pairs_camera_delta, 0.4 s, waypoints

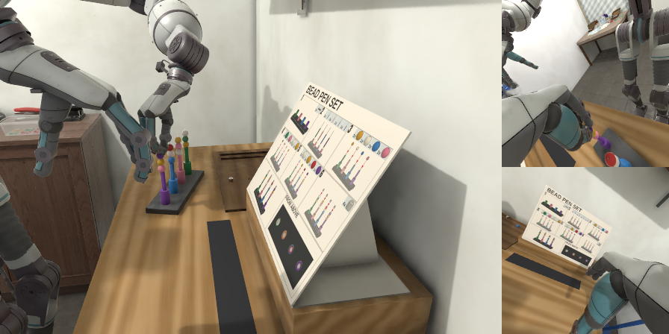R -225 -2 536, 0 93 36, 100 0 -1, 119, tips 21 -14 152, 30 130 154, 6 130 155. L -231 -53 969, 2 93 36, 47 -33 82, 0, tips 22 -48 152, 34 -69 154, 9 -67 153. Base. Camera 482, -1 -93 -37

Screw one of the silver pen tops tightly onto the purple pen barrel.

R: position x=+1 y=-1 z=-1 rotation rx=+0.2 ry=+0.0 rz=-0.2 thumb thumb_x=+0 thumb_y=+0 thumb_z=+0 index index_x=+0 index_y=+0 index_z=+0 | L: position x=+0 y=+1 z=-4 rotation rx=+0.8 ry=+42.9 rz=+17.3 thumb thumb_x=+0 thumb_y=-8 thumb_z=-3 index index_x=-1 index_y=+5 index_z=-2 middle middle_x=+0 middle_y=+2 middle_z=-1 | base forward=+0 left=+0 turn_left=+0.0
